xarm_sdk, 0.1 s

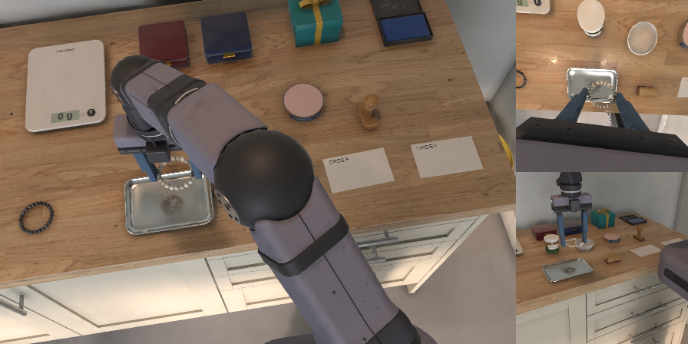R 481 247 115, -1 -1 -100, -10 -100 1, 69. Camera 40 133 981, 43 -3 -90, -15 -99 -4
arm.set_servo_cartesian([481.3, 247.5, 115.0, 179.3, 0.3, -5.5])
arm.set_gripper_position(457)

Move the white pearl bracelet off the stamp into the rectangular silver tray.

arm.set_servo_cartesian([473.5, 274.8, 80.4, 179.9, 0.5, -1.2])
arm.set_gripper_position(429)
